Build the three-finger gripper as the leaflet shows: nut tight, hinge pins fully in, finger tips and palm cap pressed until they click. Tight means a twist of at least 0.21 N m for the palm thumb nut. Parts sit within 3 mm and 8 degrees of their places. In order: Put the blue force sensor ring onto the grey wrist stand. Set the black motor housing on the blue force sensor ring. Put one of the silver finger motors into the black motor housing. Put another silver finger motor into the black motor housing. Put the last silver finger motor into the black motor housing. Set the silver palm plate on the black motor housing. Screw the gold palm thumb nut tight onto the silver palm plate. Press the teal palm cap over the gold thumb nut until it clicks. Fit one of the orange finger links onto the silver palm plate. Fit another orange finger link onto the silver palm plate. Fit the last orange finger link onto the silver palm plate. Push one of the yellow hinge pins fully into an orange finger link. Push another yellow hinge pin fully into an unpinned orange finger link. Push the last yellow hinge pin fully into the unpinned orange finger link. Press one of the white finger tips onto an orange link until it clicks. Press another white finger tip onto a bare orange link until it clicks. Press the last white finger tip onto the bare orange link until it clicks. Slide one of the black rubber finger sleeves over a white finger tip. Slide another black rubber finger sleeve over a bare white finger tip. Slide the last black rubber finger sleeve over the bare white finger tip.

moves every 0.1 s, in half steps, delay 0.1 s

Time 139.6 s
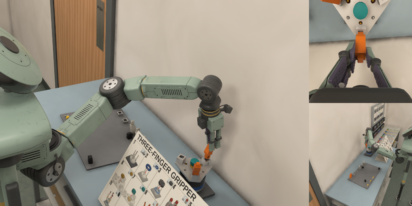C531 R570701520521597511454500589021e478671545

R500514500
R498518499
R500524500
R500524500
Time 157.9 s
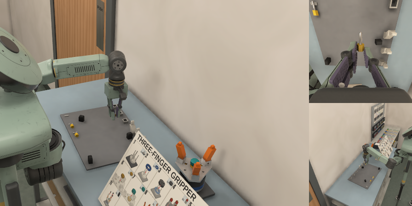C531 R482715576499600500589501545015e395670558

R617474431e603488525
R619474431501498498500e611502525
R619472429
R617472429
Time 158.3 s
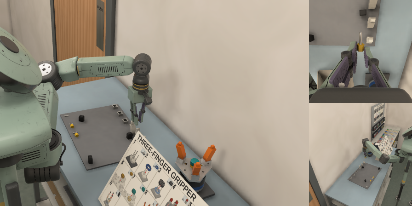C531 R507709561499600500589501546014e419667562

R614472428e618490493
R612474427e623504491
R615472424e625500477
R615472422
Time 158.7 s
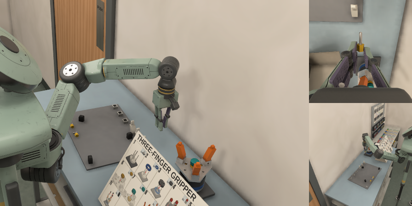C531 R531703546499600500589501546014e445666559

R612472419501498498500
R607472420
R605474419
R605478413
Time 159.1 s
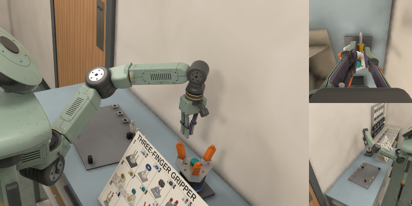C531 R554697528499600500588501547014e470663546

R600488409
R585510412
R568534419
R545566442
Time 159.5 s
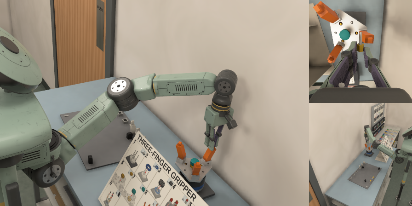C531 R572699510499600500588501547014e489665530

R523584469
R507584491
R502572501
R499548502
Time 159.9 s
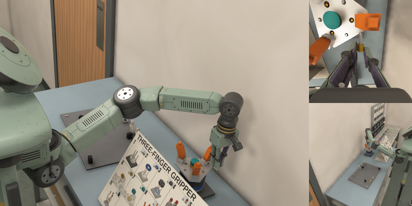C531 R575715505500600500588500547014e491672532

R500528500
R500512500
hold
hold
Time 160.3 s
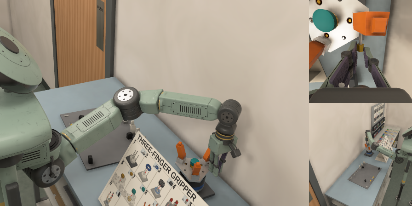C531 R575719505500600500588500547014e491674534

R499500502
hold
hold
R497500503
R494500507500498500500
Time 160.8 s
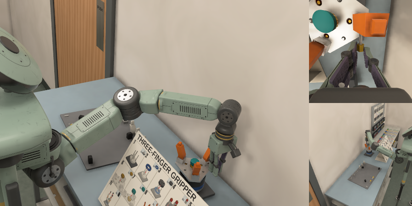C531 R575719505500600500588500547014e491674534

R493500509
R495500509
R495500509
R495500511
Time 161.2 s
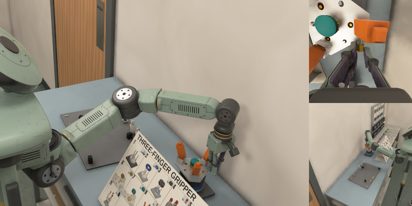C531 R574719507500600500588500548014e489674536

R492500512
R492500512
R495500511
R495500509
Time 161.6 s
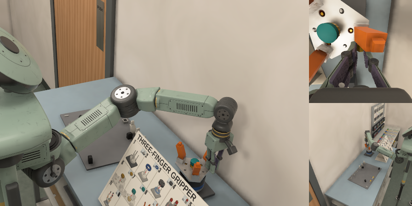C531 R573719510500600500588500548013e488674537

R495500509
hold
hold
hold
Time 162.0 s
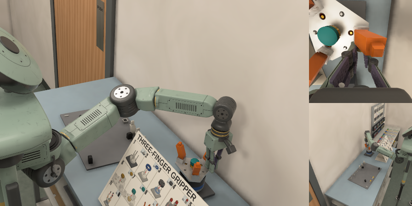C531 R572719510500600500588500548013e487674538

R499498504502500501510
R499498504502500501508
hold
hold
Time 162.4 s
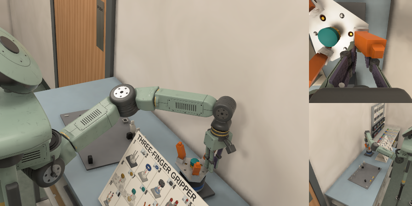C531 R572719511500600500588500548021e487673538

R501502498
R502502492
R503502488
R494500486
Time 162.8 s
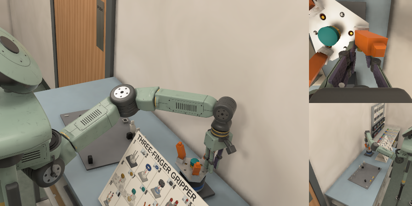C531 R572719510500600501588500547021e488674537

R483500487
R483500495
R484500504
R483500508
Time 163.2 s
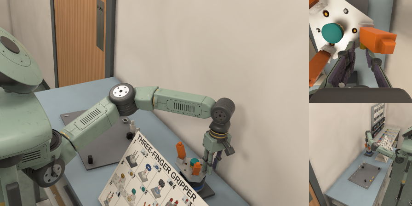C531 R571719508502600501588498547024e486673539

R483500510
R483500508499498504506
hold
hold
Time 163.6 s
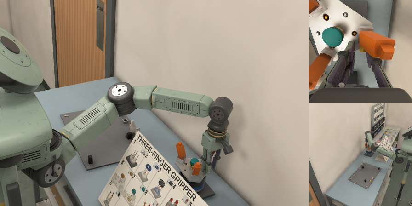C531 R570719510503600500588498547024e484673540

hold
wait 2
R495500503
R503500503
R508500500
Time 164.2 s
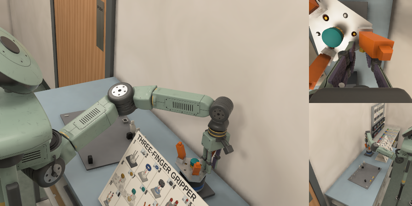C531 R571719510501600500588499548022e486673539

R512500495
R510500486
R501500482
R491500487
